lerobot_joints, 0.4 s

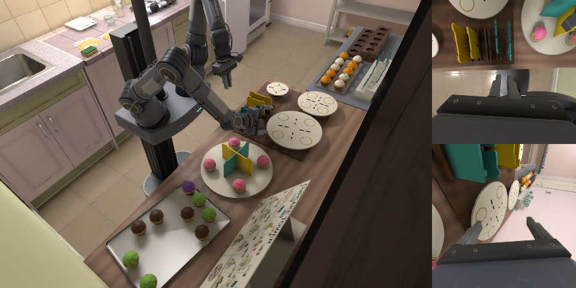R joints -19 53 -9 97 96 40 112, 543 98 156, 30 85 -43, -9 48 87, 100. L joints -21 -1 7 132 -27 52 37, 305 140 223, 18 -3 -98, -12 -99 0, 13. Torso joints 589. Base. Camera 920 -751 988, -42 53 -73, 81 58 -4
{"right_j1.pos": -19.2, "right_j2.pos": 52.7, "right_j3.pos": -8.9, "right_j4.pos": 97.2, "right_j5.pos": 96.0, "right_j6.pos": 40.2, "right_j7.pos": 112.2, "right_grip.pos": 91, "left_j1.pos": -21.4, "left_j2.pos": -0.9, "left_j3.pos": 6.8, "left_j4.pos": 131.8, "left_j5.pos": -27.3, "left_j6.pos": 51.6, "left_j7.pos": 37.0, "left_grip.pos": 12, "t1.pos": 589.4, "forward.pos": 0.0, "left.pos": 0.0, "turn_left.pos": 0.0}

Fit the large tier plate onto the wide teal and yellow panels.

{"right_j1.pos": -18.0, "right_j2.pos": 58.7, "right_j3.pos": -6.2, "right_j4.pos": 101.2, "right_j5.pos": 123.8, "right_j6.pos": 41.6, "right_j7.pos": 98.3, "right_grip.pos": 91, "left_j1.pos": -21.4, "left_j2.pos": -0.8, "left_j3.pos": 6.8, "left_j4.pos": 131.9, "left_j5.pos": -27.4, "left_j6.pos": 51.5, "left_j7.pos": 37.0, "left_grip.pos": 12, "t1.pos": 589.9, "forward.pos": -0.1, "left.pos": 0.0, "turn_left.pos": 0.0}
